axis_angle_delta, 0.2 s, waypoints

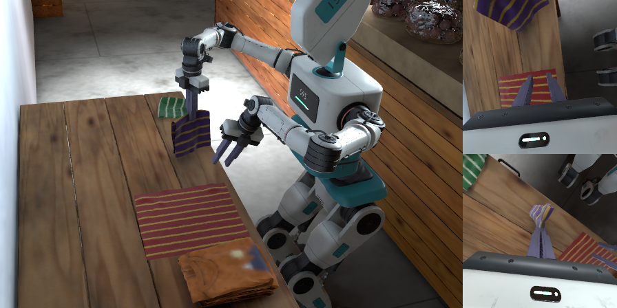R 479 -185 960, 0 0 -100, -42 91 0, 3. L 438 43 910, 33 -31 -89, -94 1 -35, 36. Base. Camera 929 1431 1864, -30 -79 -53, -95 32 6

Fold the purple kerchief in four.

right position: -4.4 -2.0 0.3; rotation: 0.01 0.01 1.00 15.5; gripper: 0.3
left position: 0.0 0.0 0.0
base: 0.1 0.0 0.0
